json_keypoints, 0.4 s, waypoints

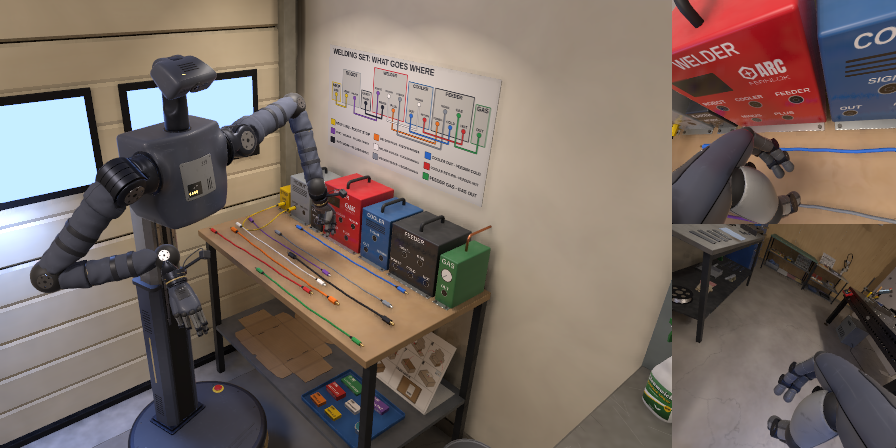R 288 -201 985, 16 11 -98, 86 -50 9, 23, tips 15 28 124, 24 66 125, 6 66 125, -10 40 66, -21 39 59. L 216 580 942, 18 -24 -95, 22 -94 28, 23, tips 15 -28 125, 23 -65 125, 6 -66 126, -10 -40 66, -21 -39 59. Base. Camera 1262 -1069 1938, -47 76 -44, 84 54 3
{"right": {"points": [268.8, -213.7, 1102.5, 269.8, -190.0, 982.9, 306.9, -211.5, 986.7], "thumb": [15.0, 27.8, 124.3], "index": [23.9, 66.0, 125.0], "middle": [6.5, 65.6, 125.0], "ring": [-9.7, 40.1, 66.1], "little": [-21.5, 39.3, 59.4]}, "left": {"points": [194.3, 608.1, 1056.5, 221.1, 559.6, 947.9, 211.7, 599.7, 936.1], "thumb": [15.2, -28.0, 124.7], "index": [23.4, -65.4, 125.3], "middle": [6.0, -66.0, 125.6], "ring": [-9.7, -40.3, 66.0], "little": [-21.4, -38.9, 59.2]}, "base": [0.0, 0.0, 0.000]}

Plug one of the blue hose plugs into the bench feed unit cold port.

{"right": {"points": [268.6, -213.6, 1102.5, 269.5, -189.9, 982.9, 306.7, -211.5, 986.7], "thumb": [15.5, 27.0, 124.0], "index": [23.9, 66.1, 125.0], "middle": [6.6, 65.4, 125.0], "little": [-21.5, 39.6, 58.8]}, "left": {"points": [194.0, 608.1, 1056.5, 220.8, 559.9, 947.9, 211.5, 599.5, 936.2], "thumb": [15.2, -28.3, 124.4], "index": [23.4, -64.8, 125.3], "ring": [-9.8, -40.4, 66.2], "little": [-21.2, -38.8, 59.1]}, "base": [0.0, 0.0, -0.213]}
